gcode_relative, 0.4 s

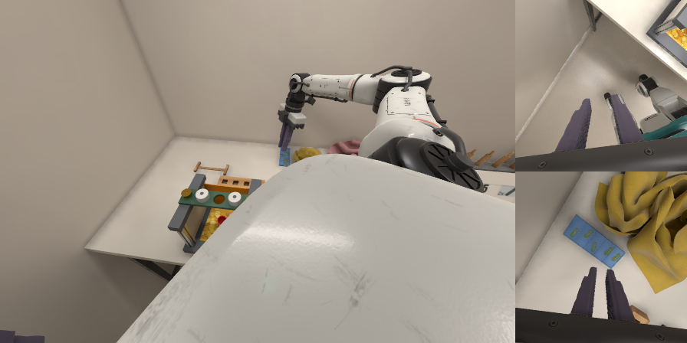R 352 -638 89, 8 13 -99, -81 58 1, 16. L 339 109 268, 0 0 -100, -34 -94 0, 35. Base. Head -57 46. Camera 114 -67 557, 38 -58 -72, -84 -55 0

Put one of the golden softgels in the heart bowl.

T1 G91 G1 X3.0 Y-25.6 Z-41.7 A-0.4 B0.4 C-9.5 S16.4
T2 G91 G1 X0.0 Y0.0 Z0.0 A0.0 B0.0 C0.0 S34.6
